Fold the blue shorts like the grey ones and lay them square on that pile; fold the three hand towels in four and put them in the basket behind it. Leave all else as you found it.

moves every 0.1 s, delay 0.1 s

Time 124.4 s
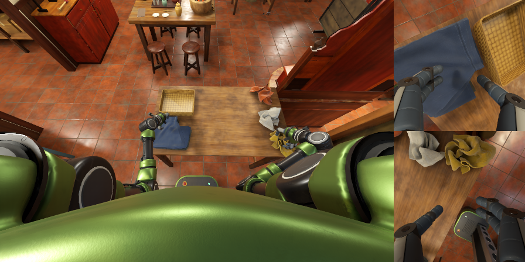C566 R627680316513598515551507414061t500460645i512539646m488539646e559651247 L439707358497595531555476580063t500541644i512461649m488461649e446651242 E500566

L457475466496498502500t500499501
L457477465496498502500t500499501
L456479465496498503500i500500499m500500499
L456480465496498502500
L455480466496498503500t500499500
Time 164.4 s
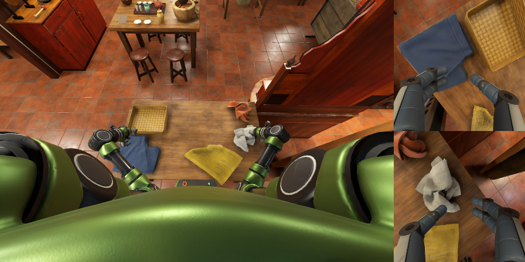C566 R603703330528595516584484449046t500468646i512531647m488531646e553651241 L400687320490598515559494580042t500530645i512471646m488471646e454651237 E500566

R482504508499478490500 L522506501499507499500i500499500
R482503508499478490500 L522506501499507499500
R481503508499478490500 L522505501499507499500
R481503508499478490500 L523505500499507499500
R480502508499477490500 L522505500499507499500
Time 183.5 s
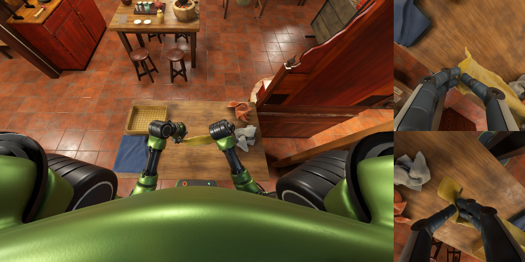C566 R538679318500600501426500433000t500487645i512502646m488506647e563650233 L477679317501600500579499561000t500510645i512494646m488492646e441649227 E500566

hold
hold
hold
hold
hold
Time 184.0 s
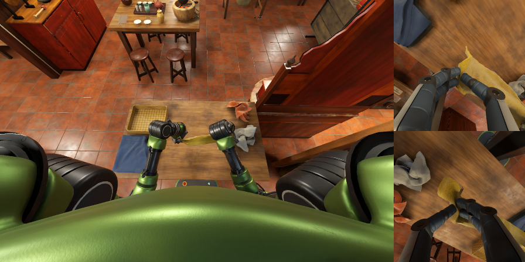C566 R538679318500600501426500433000t500487645i512502646m488506647e563650233 L477679317501600500579499561000t500510645i512494646m488492646e441649227 E500566

hold
hold
hold
hold
hold
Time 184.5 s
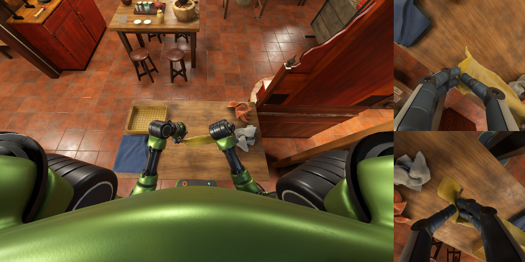C566 R538679318500600501426500433000t500487645i512502646m488506647e563650233 L477679317501600500579499561000t500510645i512494646m488492646e441649227 E500566

hold
hold
hold
hold
hold
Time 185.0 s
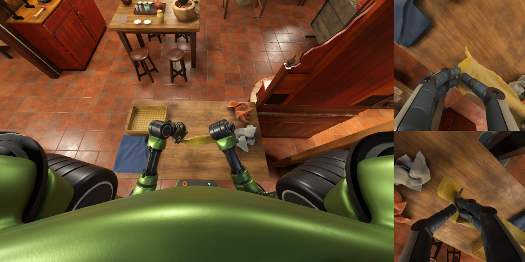C566 R538679318500600501426500433000t500487645i512502646m488506647e563650233 L477679317501600500579499561000t500510645i512494646m488492646e441649227 E500566

hold
hold
R500505500 L500504500
R500511501 L499510501500500501500
R500519503499499500500 L499519503
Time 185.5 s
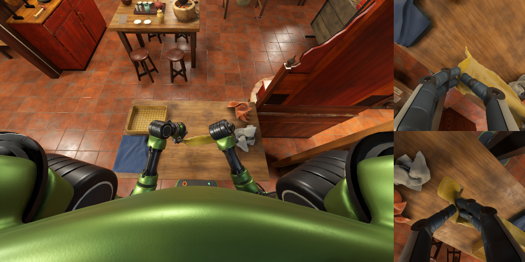C566 R538680318500600501426500433000t500487645i512502646m488506647e563650233 L477680317501600500579499561000t500510645i512494646m488492646e441649227 E500566

R500525505 L500525505
R500528509 L500528509
R500528512 L500528513
R500526516 L500526516
R500525519 L500524519
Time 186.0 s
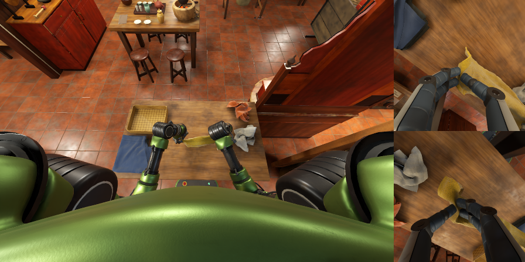C566 R538690322500600499427500432000t500487645i512502646m488506647e562650233 L476690321500600500579500561000t500510645i512494646m488492646e441650228 E500566

R500523521 L499523521
R500522522 L499522523
R500521523 L500521523
R500520524 L500521524
R500520524 L500520524
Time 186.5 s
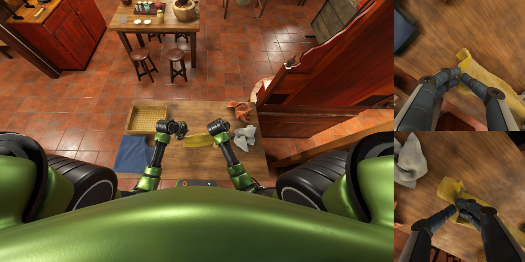C566 R538700331500600499427499432000t500487645i512502646m488506647e559651239 L476700330500600500579500561000t500510645i512494646m488492646e444651234 E500566

R500520524 L500520524
R500519525 L500519524
R500519525 L500519524
R500518525 L500518525
R500518525 L500518525
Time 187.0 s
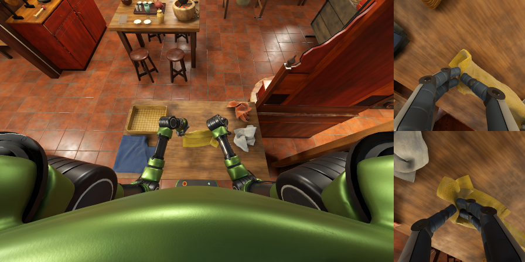C566 R538709342500600499426499432000t500487645i512502646m488506647e555651249 L476709341500600500579500561000t500510645i512494646m488492646e446651246 E500566

R500518525 L499518526
R500518525 L499517526
R500516527 L500517526
R500515527 L500516527
R500513528 L500514528
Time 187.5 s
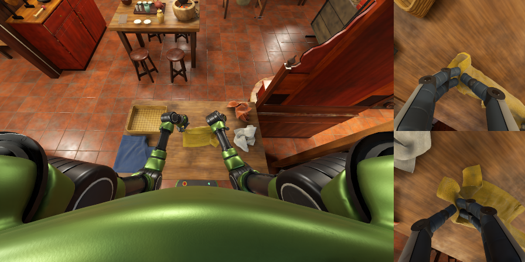C566 R538716352500600499426500432000t500487645i512502646m488506647e552650257 L476716351500600500579500561000t500510645i512494646m488492646e448651255 E500566

R499512528 L500512529
R500510529 L500510529
R500509529 L500508529
R500507525 L500506525
R500505520 L500504520
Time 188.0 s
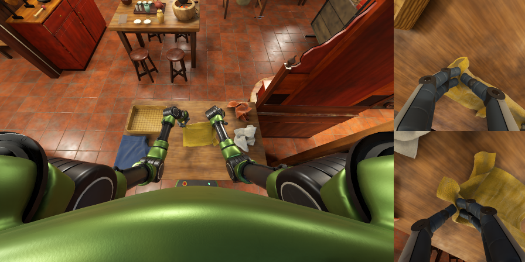C566 R538721364500600499426500432000t500487645i512502646m488506647e549648270 L476721363500600500579500561000t500510645i512494646m488492646e449648267 E500566

L500502511
R500500505
L500499500
hold
hold
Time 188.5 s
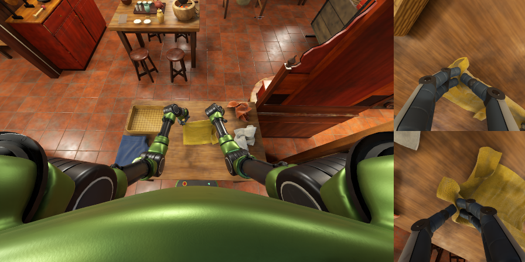C566 R538722368500600500427500432000t500487645i512502646m488506647e548646275 L476722367500600500579500561000t500510645i512494646m488492646e450647273 E500566

hold
hold
hold
R501501495 L501501495
R503502491 L503503491
R505505485501499500500 L505505484
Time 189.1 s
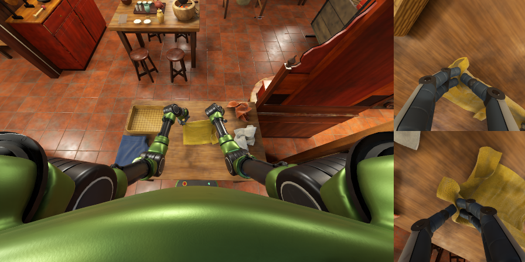C566 R538722368500600500427500432000t500487645i512502646m488506647e548646275 L476722367500600500579500561000t500510645i512494646m488492646e450647273 E500566

R506506482 L507506480500499500500
R507508479 L507508476
R508509478500499500500 L507509476
R508511478 L507511476499499500500
R508512479500499500500 L508512477
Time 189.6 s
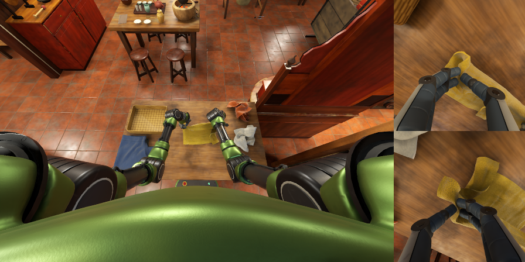C566 R541725361500600500427500431000t500487645i512502646m488506647e550648267 L479725359500600500579500562000t500510645i512494646m488492646e450649265 E500566

R507513480500499500500 L507513477500499500500
R507513480 L507514478500499500500
R507514480500499500500 L507515478500499500500
R507515480 L507515479500499500500
R506516481500498500500 L506516479500499500500
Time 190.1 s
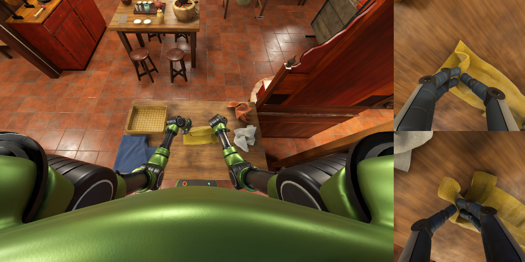C566 R544731353500600500428500430000t500487645i512502646m488506647e552650260 L482731350500600499578501563000t500510645i512494646m488492646e449650258 E500566

R505517482 L505517480
R504519482 L504518482
R503519484 L504519483
R503517486 L503517486
R502513490 L502513489
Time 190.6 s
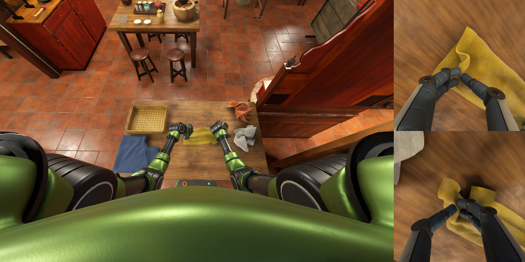C566 R546739346500600500429500429000t500487645i512502646m488506647e553651256 L484739343500600499577501564000t500510645i512494646m488492646e449651255 E500566

R501508493 L501508492
hold
R500501498 L500501498
hold
hold
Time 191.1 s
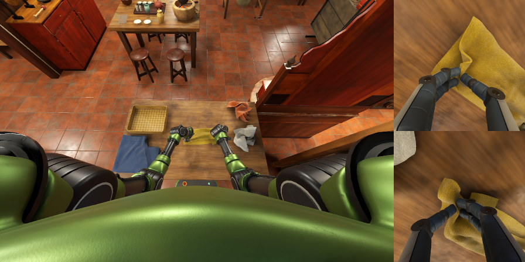C566 R546742344500600500429500429000t500487645i512502646m488506647e554651255 L484742341500600499577501563000t500510645i512494646m488492646e449651254 E500566

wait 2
R500500496 L500500496
R500500493 L500500493501499500500
R500501490500501499500 L500501490
R500501489 L500501490
L500500493
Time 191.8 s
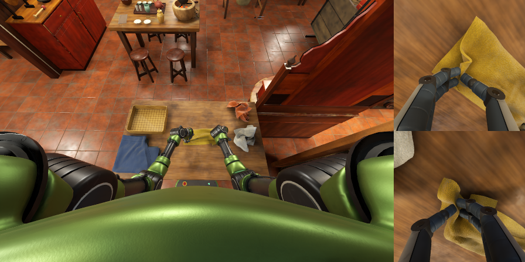C566 R546742342500600500429500430000t500487645i512502646m488506647e554651254 L484742339500600500577500564000t500510645i512494646m488492646e448651252 E500566

R500500495 L500500496
hold
hold
hold
hold
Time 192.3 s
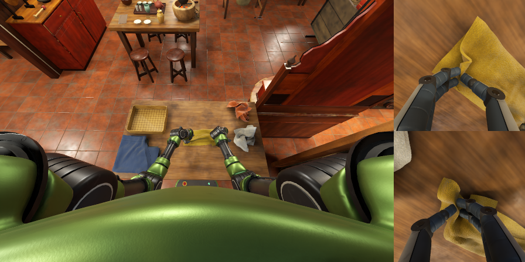C566 R546742341501600500428500430000t500487645i512502646m488506647e554651252 L484742338500600500577500564000t500510645i512494646m488492646e448651251 E500566

Rt500528484i500479487m500478487 Lt500473483i500522488m500521488
Rt500510494i500498496m500497495 Lt500492494i500503496m500503496
Rt500488500i500522500m500519499 Lt500515500i500481500m500483500
Rt500479501i500524500m500525500 Lt500524501i500474500m500475500
Rt500475502i500531500m500529500 Lt500528502i500471501m500473501
Rt500484501i500519500m500517500 Lt500516501i500483500m500485500
Rt500494500i500510500m500507500 Lt500505500i500494500m500495500
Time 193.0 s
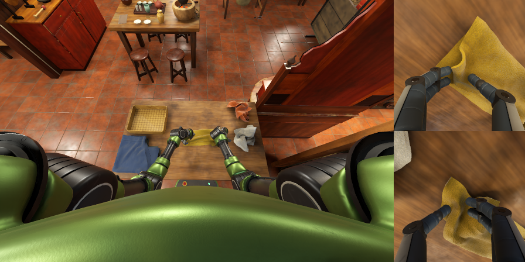C566 R546742341501600500429500430037t500471645i512524646m488526647e554651252 L484742338500600500577500564039t500529645i512473647m488472646e448651251 E500566

Rt500500501i500502500
Rt500501500
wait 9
R501497499 L499497498
R502492498 L498492497
R505485498 L495486497
R510479497501500501500 L492480497500501499500
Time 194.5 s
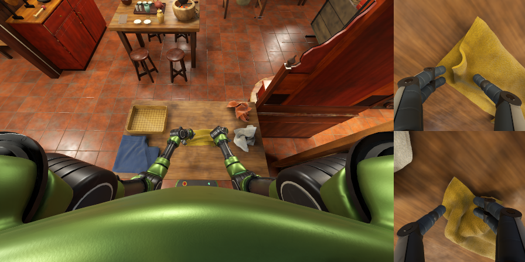C566 R546742341501600500429500430051t500466645i512534646m488533646e554651252 L484742338500600500577500564050t500534645i512467646m488467646e448651250 E500566

R516476496 L488477497
R520475496500501501500 L486477497500502499500
R522475496500502500500 L484478497500502500500
R522476497 L483478499500502500500
R523477497500502499500 L483479499500502500500
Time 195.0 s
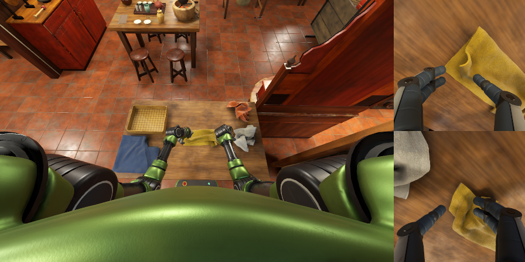C566 R553731340500600501428500431051t500466645i512534646m488533646e556651245 L479732337501600500578499563050t500534645i512467646m488467646e446651245 E500566

R523477497500502500500 L483479499500502500500
R523477497500502500500 L483480499500502501500
R524477497500502500500 L483480499500502501500
R524477496500502499500 L483480499500502500500
R524477496500502499500 L483480499500502500500
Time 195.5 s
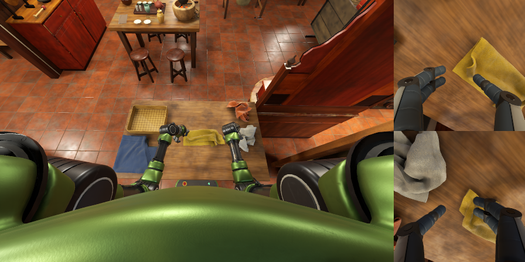C566 R563722339499600500426500433051t500466645i512534646m488533646e556651242 L472724337500600500580500560050t500534645i512467646m488467646e445651242 E500566

R521479497500502500500 L485481499500502500500
R518482497500502500500 L487484499
R512488498 L491489499
R507493498 L495494500500501500500
R503497499
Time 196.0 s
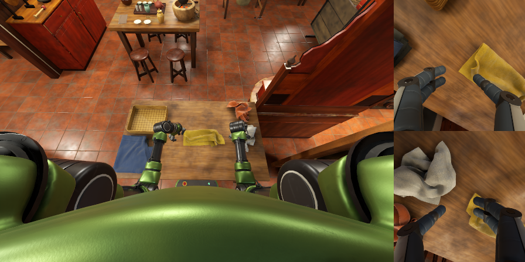C566 R570715338500600500424500435051t500466645i512534646m488533646e556651240 L466718337501600500581499559050t500534645i512467646m488467646e445651241 E500566

hold
L500499499
hold
R499500500t500502500i500497500m500498500
R496500502500503502500t500505500i500496500m500496500
R493501505501507504500t500502500i500498500m500498500
R488502509502512508500t500507499i500495499m500495499
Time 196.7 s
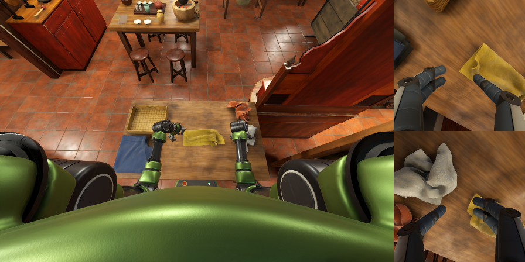C566 R570715339499600500423499436046t500468645i512531646m488531646e556651241 L466717337501600500581499558050t500534645i512467646m488467646e445651241 E500566

R485503512502516511500t500499500i500500501m500500501
R482503514502519512500m500501500
R482503514502520512500i500502501
R482502516502521512500m500501500
R482502516502521512500
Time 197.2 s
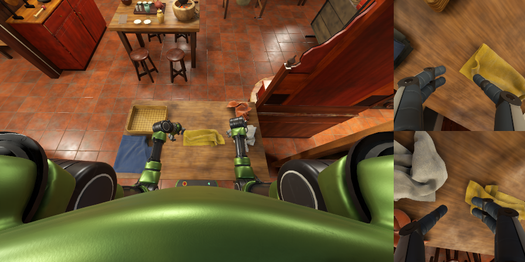C566 R564716343486599504412490453045t500468645i512531647m488531647e556651246 L466717337501600500581499558050t500534645i512467646m488467646e445651241 E500566

R483501517502521511500
R484501516501521511500
R485499517501522510500
R486499517501522510500
R487498517501522509500
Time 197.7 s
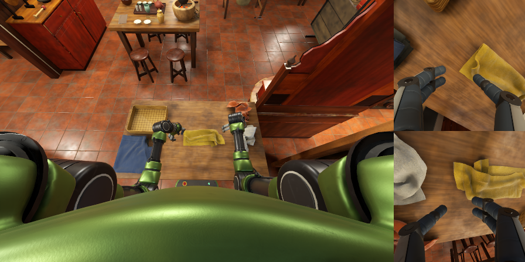C566 R557717350473595513405476481046t500468645i512531647m488531647e556651254 L466717337501600500581499558050t500534645i512467646m488467646e445651241 E500566

R488498517500522509500
R489497517500522508500
R490497516499523508500
R490498515499523507500
R491500512498523506500
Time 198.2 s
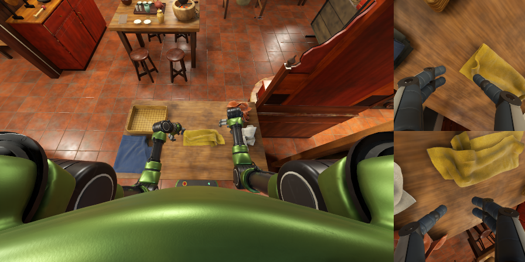C566 R552716358467592523407464511046t500468645i512531647m488531647e556650261 L466717337501600500581499558050t500534645i512467646m488467646e445651240 E500566

R492504505496523505500
R494509498495522505500
R495512492494522504500
R496513490493522503500
R497513488493523502500
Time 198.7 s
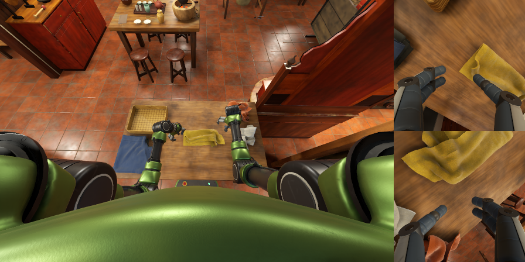C566 R549719360470591529421459545046t500468645i512531647m488531647e555649266 L466717337501600500581499558050t500534645i512467646m488467646e445651240 E500566

R498513488492523501500
R499513487492523501500
R499512486491522500500
R500512485491522499500
R501512484491522497500
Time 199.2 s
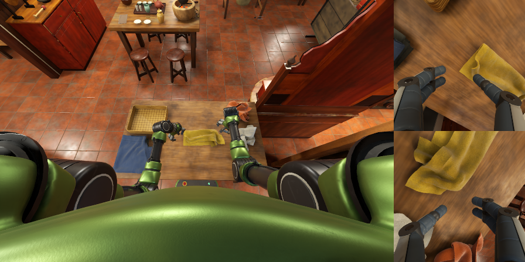C566 R548725355478594527440465572046t500468645i512531647m488531647e555648268 L466717337501600500581499558050t500534645i512467646m488467646e445651240 E500566

R501511482491521496500
R502511481490521496500
R503510479490521495500
R503509478490521495500
R504509478489520494500
